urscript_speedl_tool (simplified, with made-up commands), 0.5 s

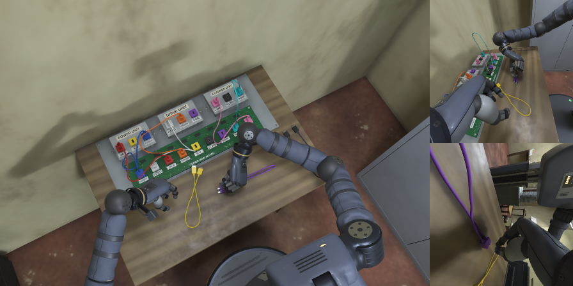R 71 1438 376, -64 72 -27, 39 0 -92, 0, tips 14 38 125, 18 49 125, 6 43 73, -10 40 65, -22 39 59. L -106 1308 288, 33 92 -21, -52 -1 -85, 16, tips 15 -25 124, 15 -69 126, 6 -43 74, -10 -40 66, -22 -39 59. Base. Camera 1489, 2 94 35, 100 -3 0

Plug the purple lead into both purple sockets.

right: speedl(in_tool([0.013, 0.002, 0.014, -0.03, 0.00, 0.03]), a=5)
right: rq_move(255)
right: set_thumb([0.000, 0.002, -0.004])
right: set_index([0.001, -0.003, -0.002])
right: set_middle([0.000, 0.000, -0.004])
right: set_ring([0.000, 0.000, -0.004])
right: set_little([0.000, 0.001, -0.004])
left: speedl(in_tool([0.000, 0.000, 0.000, 0.00, 0.00, 0.00]), a=5)
left: rq_move(214)
left: set_thumb([0.000, 0.000, 0.000])
left: set_index([0.000, 0.000, 0.000])
left: set_middle([0.000, 0.000, 0.000])
left: set_ring([0.000, 0.000, 0.000])
left: set_little([0.000, 0.000, 0.000])
set_base([0.000, 0.000, 0.000])
